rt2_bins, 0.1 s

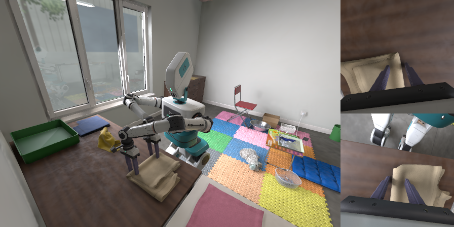R 330 54 782, -4 17 -98, -24 95 17, 54. L 511 103 783, -4 17 -99, 25 -95 -17, 54. Base. Camera 752 746 1478, -57 -71 -41, -79 61 3

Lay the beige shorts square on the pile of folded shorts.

0 128 128 126 128 128 128 147 128 128 126 128 128 128 148 128 128 128
